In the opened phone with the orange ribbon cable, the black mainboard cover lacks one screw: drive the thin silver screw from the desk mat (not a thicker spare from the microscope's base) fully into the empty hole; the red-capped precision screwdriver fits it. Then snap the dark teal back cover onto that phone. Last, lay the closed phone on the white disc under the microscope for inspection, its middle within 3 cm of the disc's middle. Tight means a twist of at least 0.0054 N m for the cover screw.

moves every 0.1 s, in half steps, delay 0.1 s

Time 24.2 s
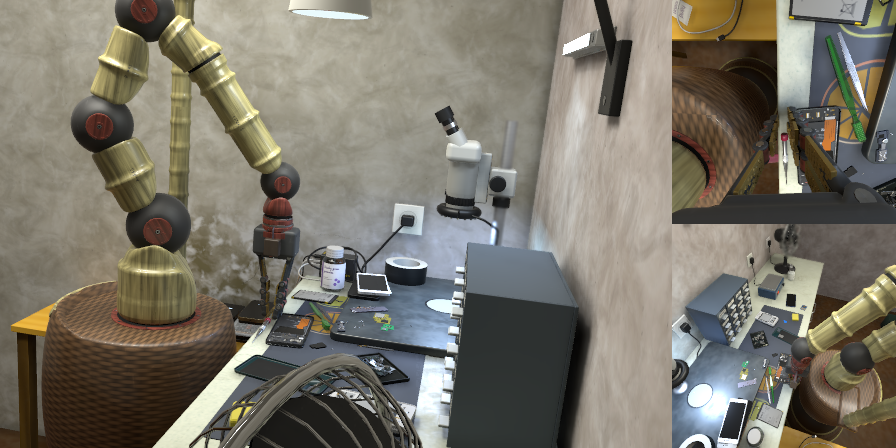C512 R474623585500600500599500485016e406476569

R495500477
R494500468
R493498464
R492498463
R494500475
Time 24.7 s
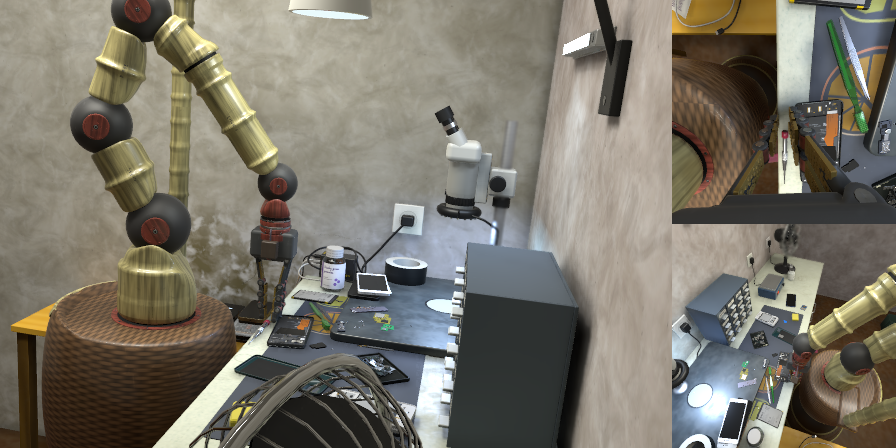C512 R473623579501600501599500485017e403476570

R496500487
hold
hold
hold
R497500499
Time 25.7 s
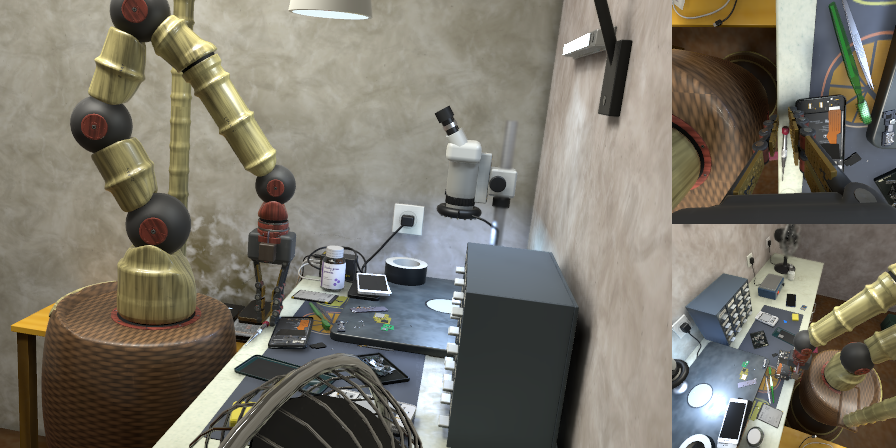C512 R472624576500600500599500485017e405476570

hold
hold
hold
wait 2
R502494499
R503492497
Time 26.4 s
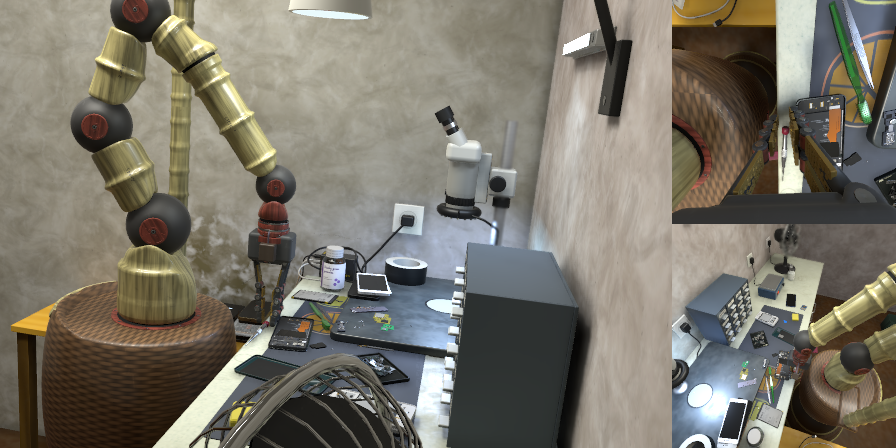C512 R472624576500600500599500485017e404476570

R501492489
R496496480
R492498475
R493498477e489506504
R495498485e490506501
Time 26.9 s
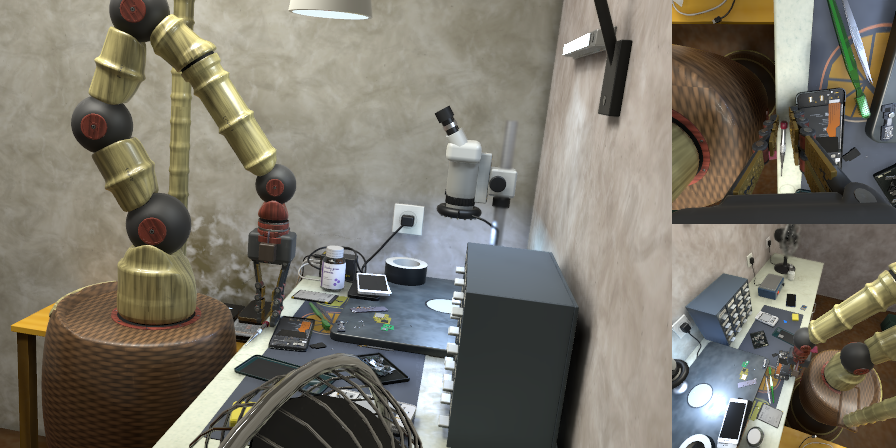C512 R472623573500600500599500485017e403477571

Re494504500
R499496498
hold
hold
hold
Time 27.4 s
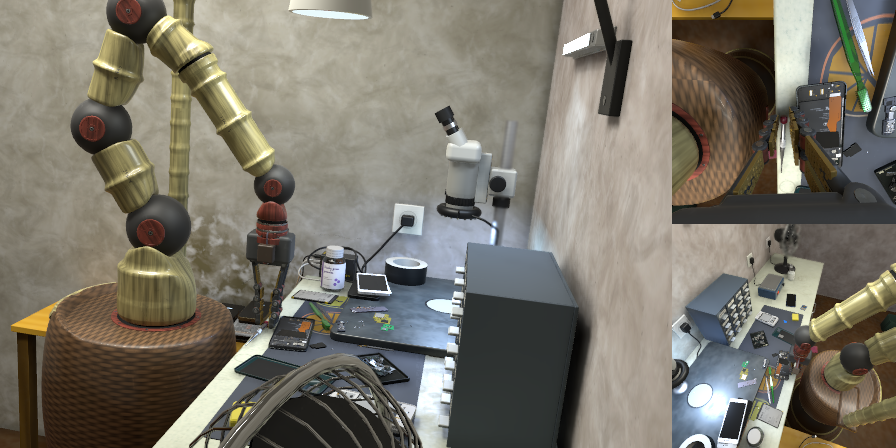C512 R472623571500600500599500485017e402477571

hold
R497500499
R497502499
R497504499
R497502499
R497502499
R497502499
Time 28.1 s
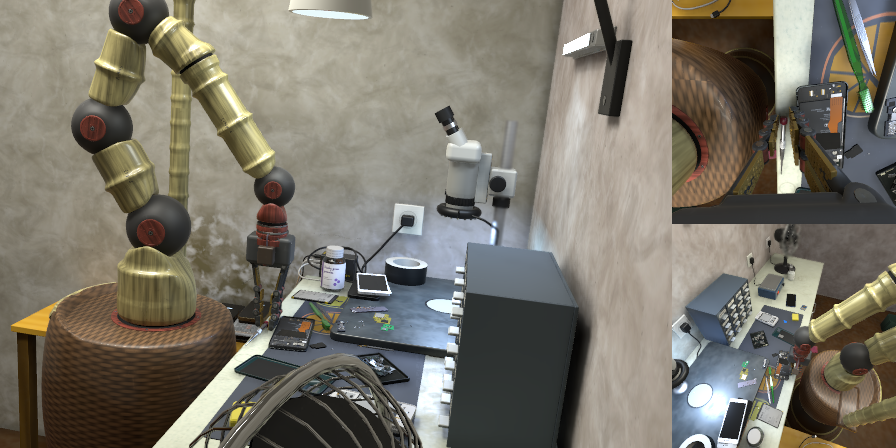C512 R472624571500600500599500485017e403477571

R497504499
R497498499
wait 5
R497498499500500500492
hold
hold
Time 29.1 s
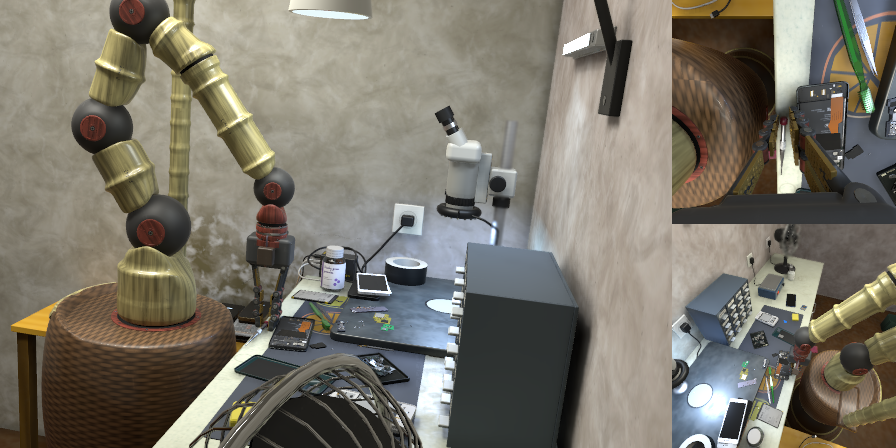C512 R472625571500600500599500485017e403477571

hold
hold
hold
hold
R499496498500500500497
hold
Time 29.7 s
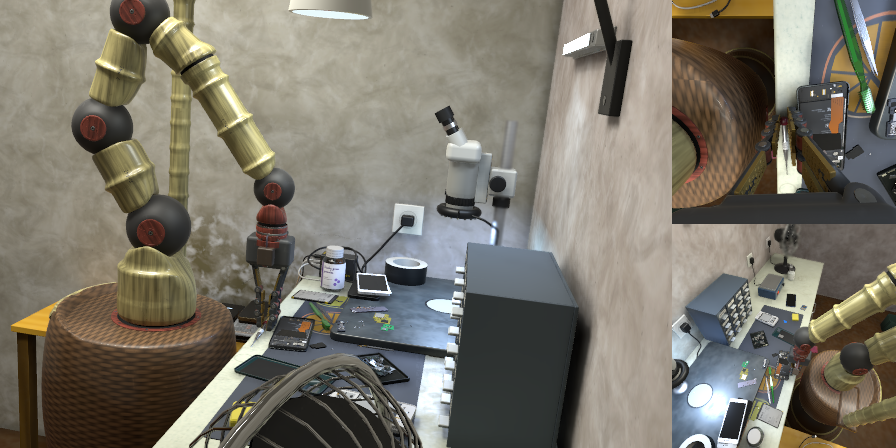C512 R472625571500600500599500485011e404477571

hold
hold
R497480499502502499500e475504500
R499462496506502498500
R506446486513504496500
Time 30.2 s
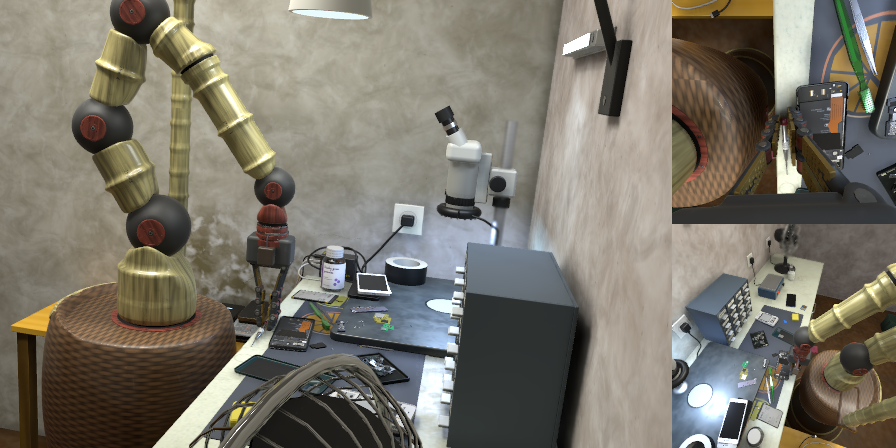C512 R472623571500600501599500484011e399478571

R509444476524506497500
R517448467532508496500
R518456463538510494500
R521458460541510491500
R520458458543512489500
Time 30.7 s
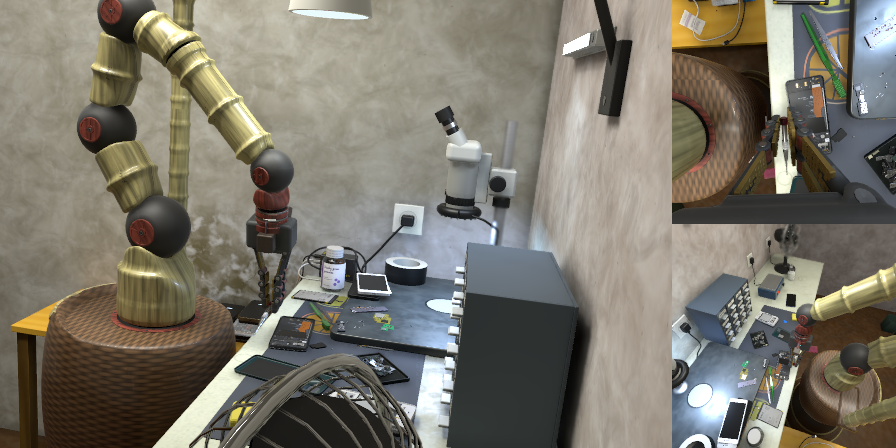C512 R475611565506597525597500478011e399477578

R521456455544512488500
R522456451548512487500
R523458448551512484500
R525462448553514483500
R526466450555514481500
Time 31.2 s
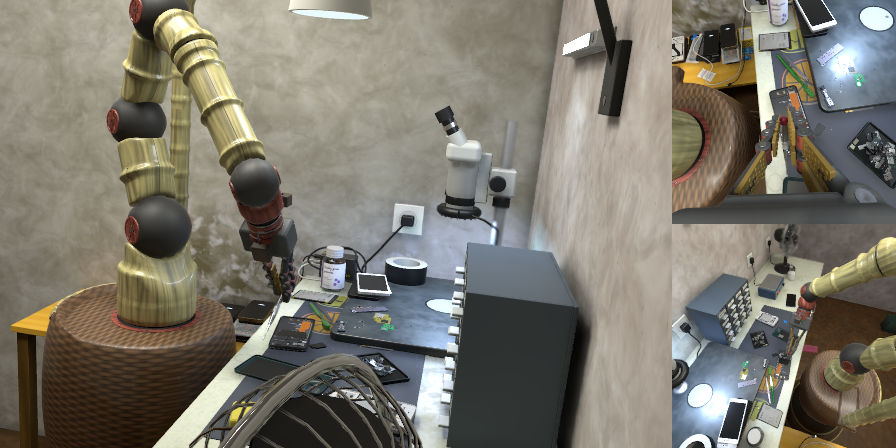C512 R482600553522577560594499467011e418477566

R524470450554514479500
R523478453554514479500
R523482455552514477500
R523492459550514478500
R523498461545512477500
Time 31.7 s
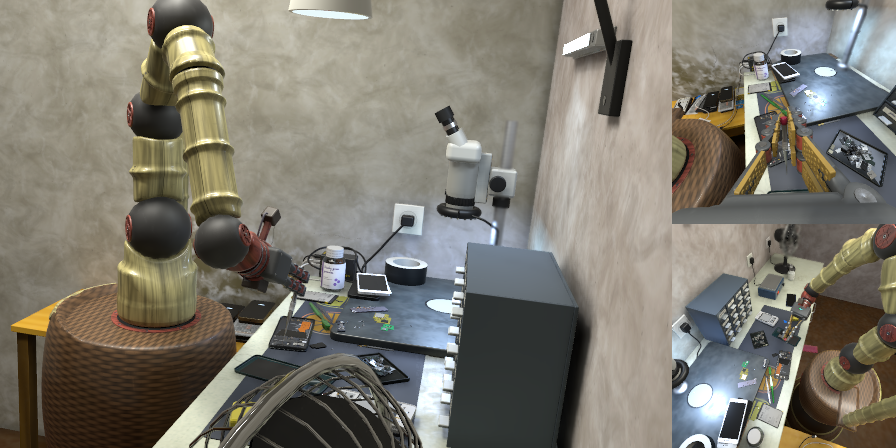C512 R488594540542537583589499455011e432486535

R521506466543510478500
R519510469540510479500
R517516476534510481500
R515518481528510483500
R509514489520506490500
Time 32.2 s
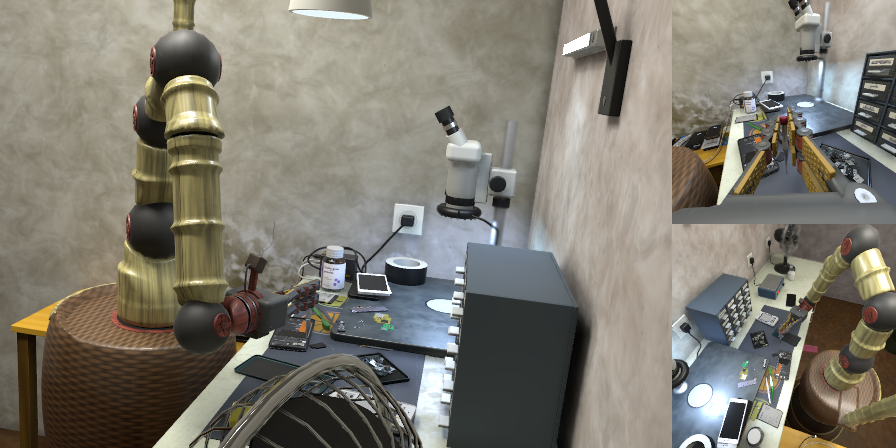C512 R494596531553500585585499447011e440504511

hold
hold
hold
hold
hold
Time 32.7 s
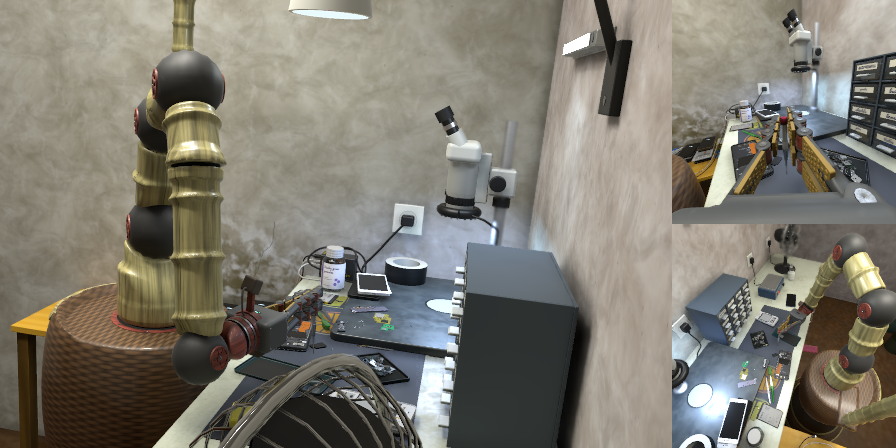C512 R494598530554493584584500446011e441507509

hold
R501496504
R502496506
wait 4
R499500503
R499502503
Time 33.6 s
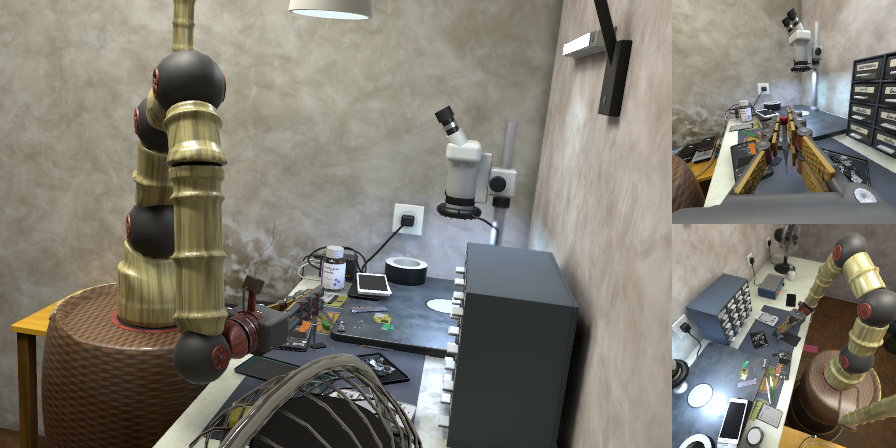C512 R495598530554493584584500446011e441507509

R499504503
R499504503
R499504503
R499504503
R499504503
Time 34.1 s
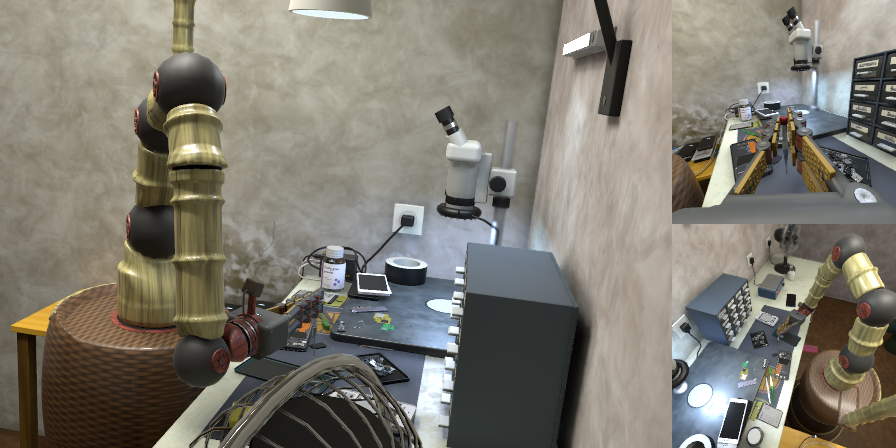C512 R495599530554493584584500446011e442508508

R499504503
R499504503
R499496503
hold
hold
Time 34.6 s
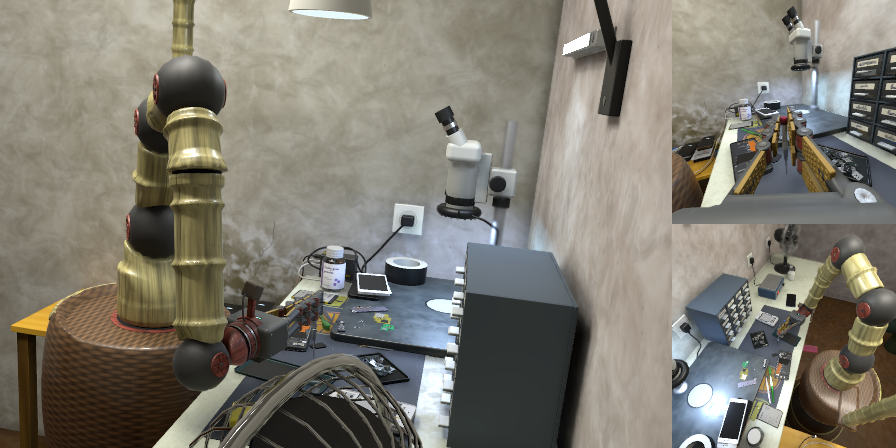C512 R495600530554492584584500446011e442508508

hold
hold
hold
R489500487498500501500
R479504473496500501500
R474506464491500505500
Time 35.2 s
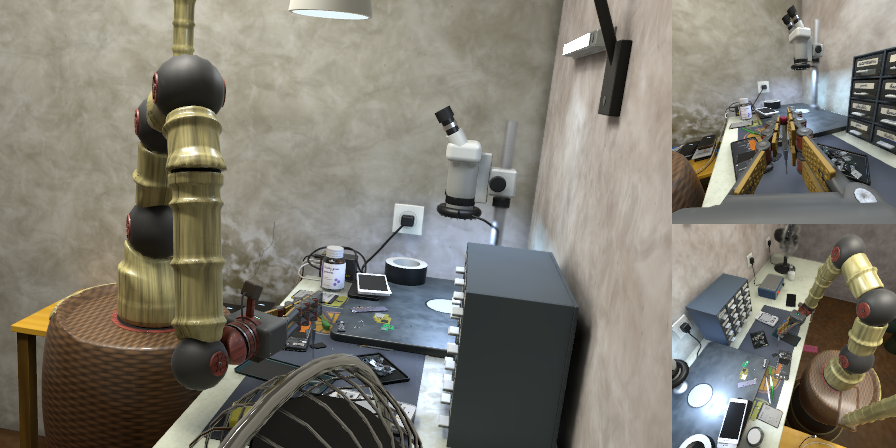C512 R493600527554494584584500446011e441509506

R477508467484500509500
R480508471475500514500
R482506476470500518500
R486504481467500521500
R489502485464500524500
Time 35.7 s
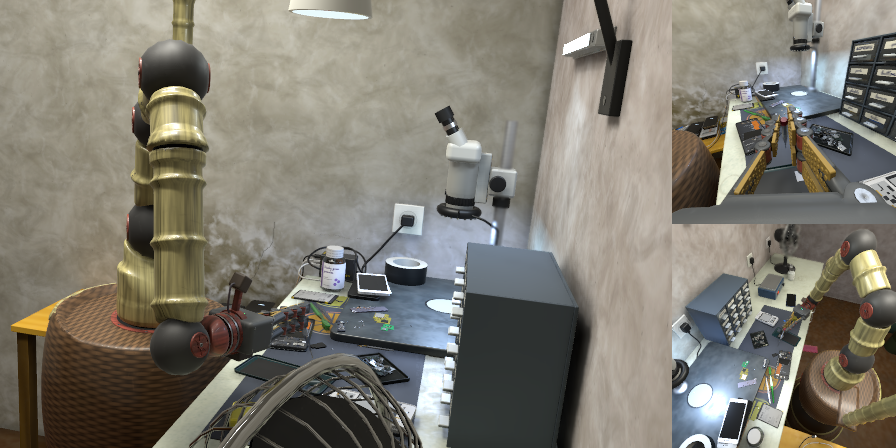C512 R488602520554517582584500445011e434501512

R490500488464500524500
R494496494465500522500
R498492501467498521500
R503488510467498521500
R514480523464500524500
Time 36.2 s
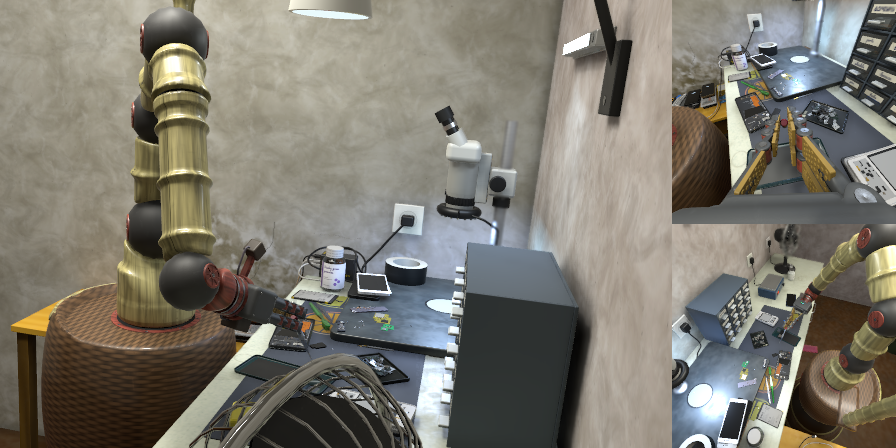C512 R487602519547550573584500446011e431487530

R523472539460500525500
R529470552457500528500
R530476555455500529500
R529484552457500528500
R527492544460500525500
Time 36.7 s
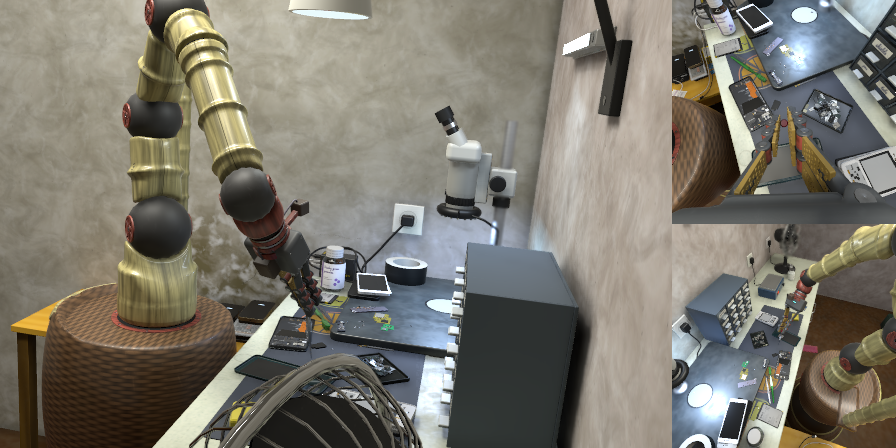C512 R494597530531582548584500446011e422476561

R517496526475500514500
R507498510491500505500
hold
hold
hold
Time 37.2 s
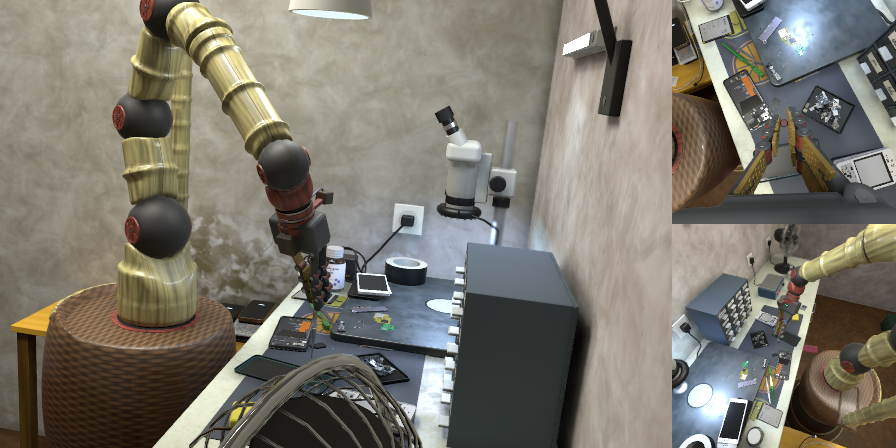C512 R497597533524589538584500446011e419475566

R496508501e511488488
R496516501498500501500
R497518503488500508500
R497518505476500516500
R501512508469500520500
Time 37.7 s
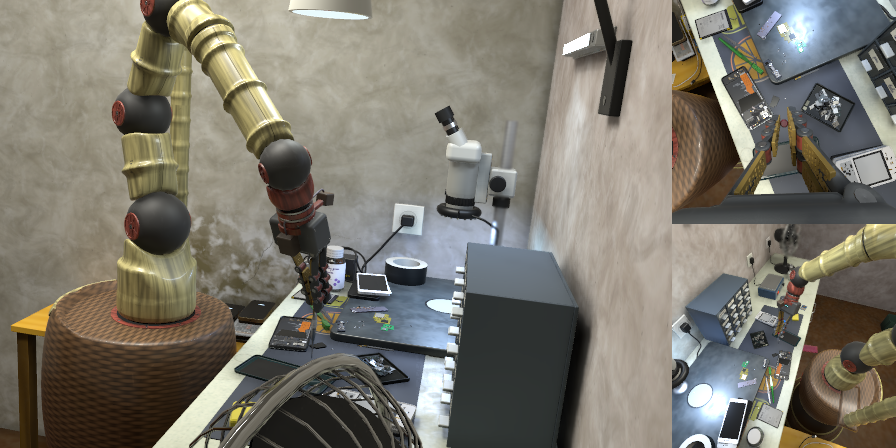C512 R497598533520593531584500446011e419473567

R500510506469500520500
R499508504479500513500
hold
hold
hold
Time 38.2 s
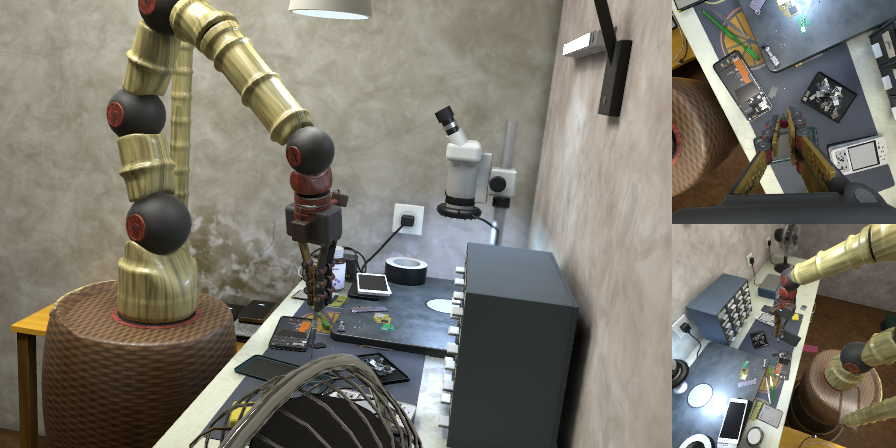C512 R498598534512598517584499446010e417472569

R496514499
R496520499501500502500
R494528500
R494532502
R496532501
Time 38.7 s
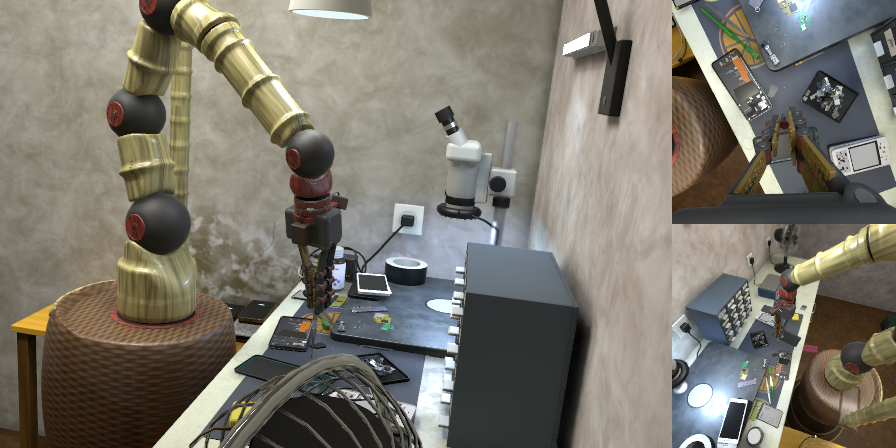C512 R498600534511598516584499446011e419473568

R494530502
R494524502
hold
hold
R494518502492500507500
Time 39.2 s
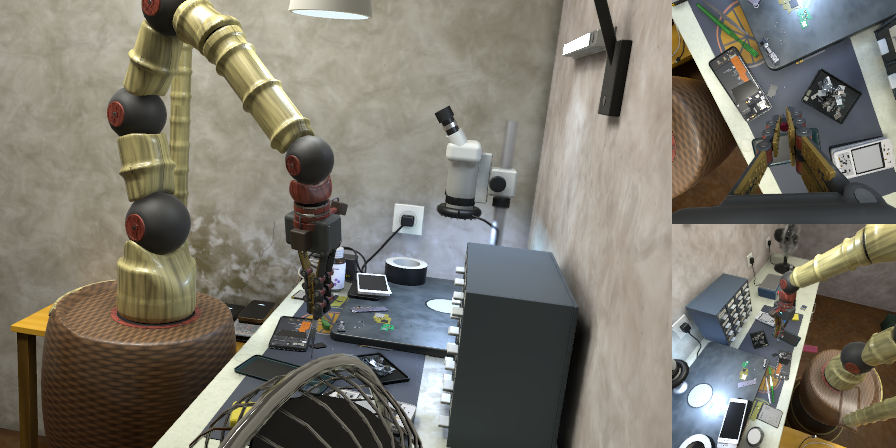C512 R498602534511598517584500446009e420473567

R494518502481500512500
R494516502476500516500
R494514500478500516500
R493514498485500511500
hold
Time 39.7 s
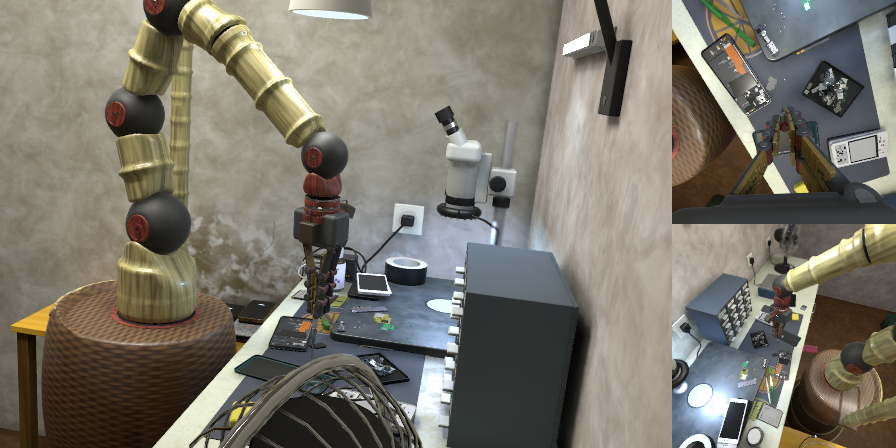C512 R498602534501600501584500446009e420472568

hold
hold
hold
hold
hold
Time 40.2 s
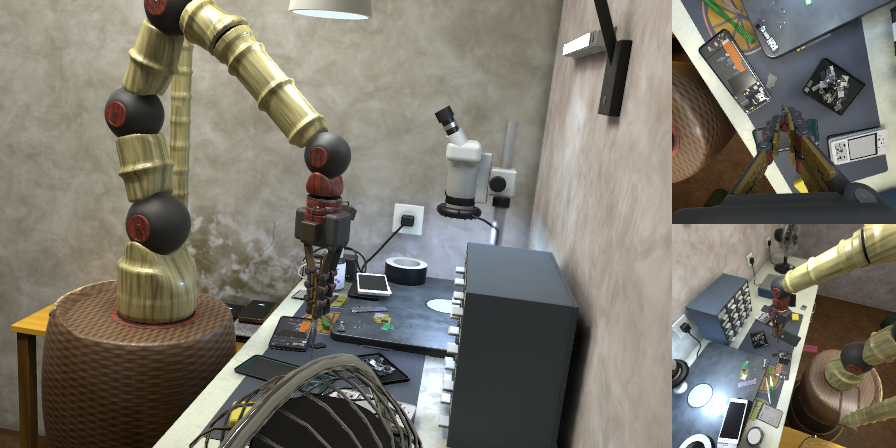C512 R498602534501600500584500446009e420472568

hold
hold
hold
R494512500
R490514503
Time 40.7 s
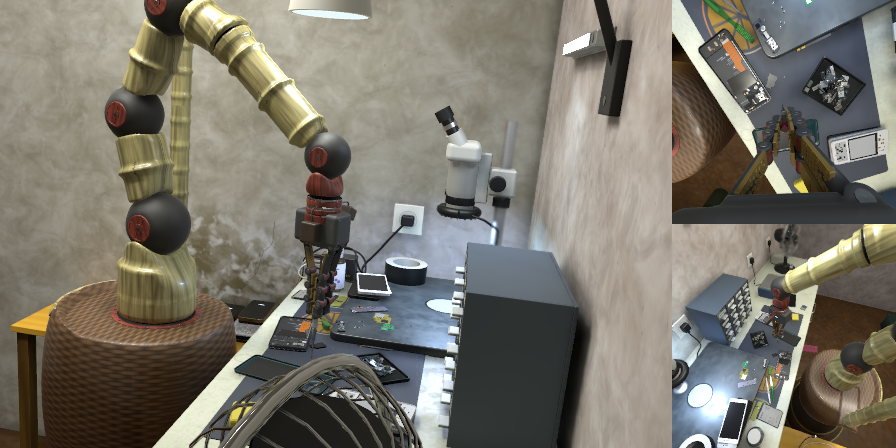C512 R498602534501600500584500446009e420472568

R487514504
R485516507
R487518506
R490520503
R492520501
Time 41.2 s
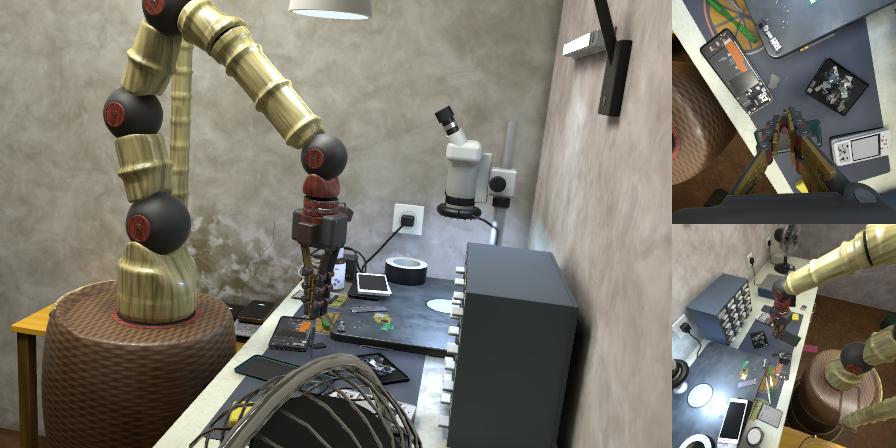C512 R496603535501600500584499446009e419473569

R494520500
R494520500
R494522500
R494520500
hold
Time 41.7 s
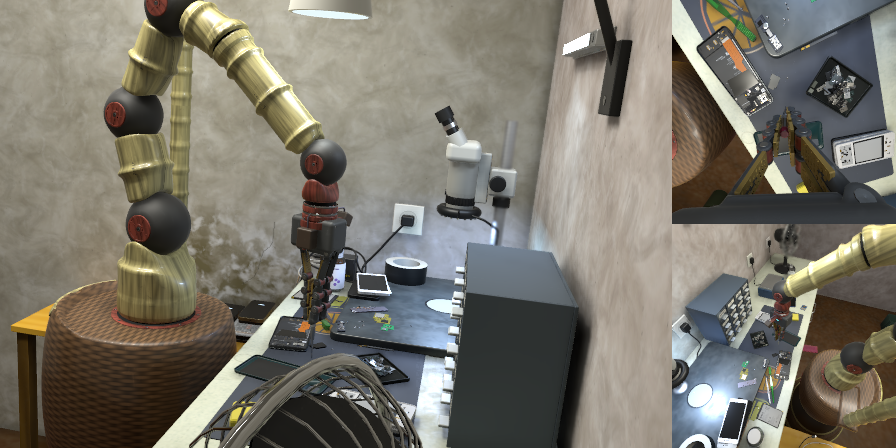C512 R496606535501600500584499446008e421473568

R493510498501500502496
hold
hold
R494506500503502501509
R494506500503502501490
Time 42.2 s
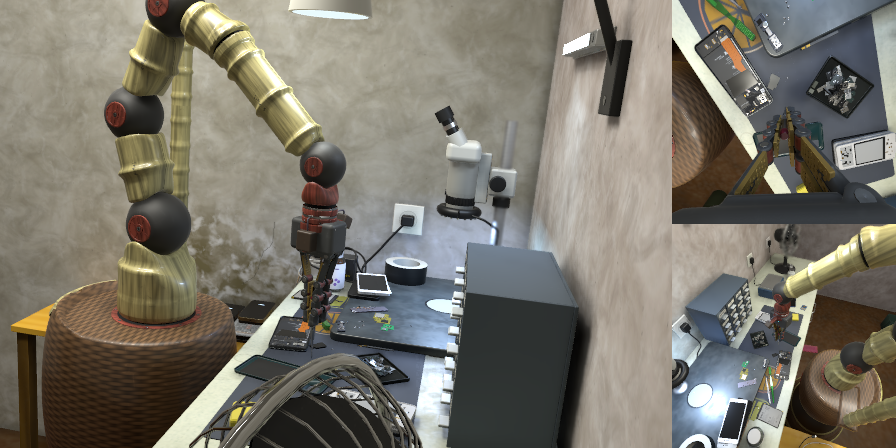C512 R496606535501600500584499446007e421473568

hold
R494506500501500502510
hold
R494506500501500502497
hold
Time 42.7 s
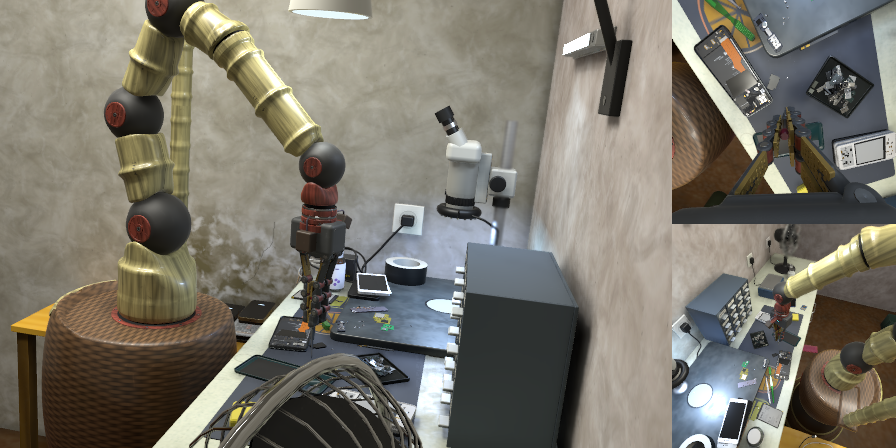C512 R496607535502600500584498446008e420473568

R497502499
R503496495501500502489
hold
R499496498
hold
